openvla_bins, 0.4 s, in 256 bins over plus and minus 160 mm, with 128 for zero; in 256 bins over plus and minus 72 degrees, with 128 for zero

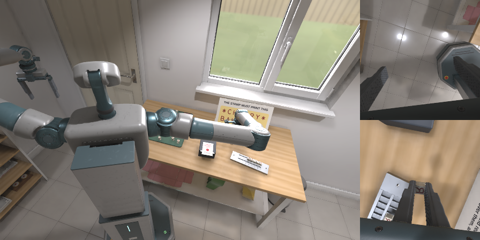R 384 157 1335, -4 73 68, 16 -66 73, 18. L -808 -143 1080, -4 74 67, 98 -9 16, 128. Base. Camera 1112, 4 -74 -67

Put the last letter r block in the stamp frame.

183 169 107 127 145 144 0 128 128 128 128 128 128 255 128 128 128
